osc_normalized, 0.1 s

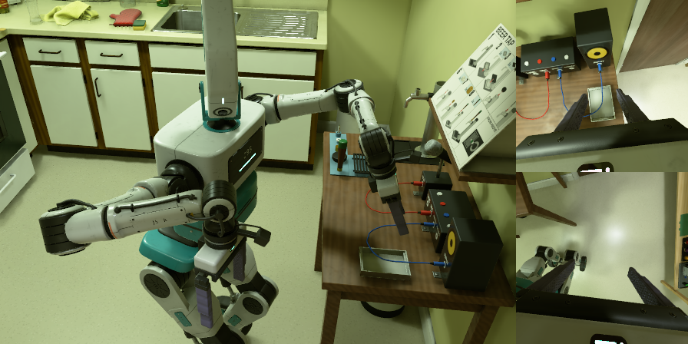R 297 -404 233, 0 0 -100, 0 -100 0, 128. L 577 68 193, 39 13 -91, 33 -95 0, 70. Base. Camera 658 -996 1035, -35 74 -57, 90 44 1

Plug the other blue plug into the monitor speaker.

[0.000, 0.000, 0.000, 0.000, 0.000, 0.000, -1.00, 0.000, 0.000, 0.000, 0.000, 0.000, 0.000, -0.09, 0.000, 0.000, 0.000]
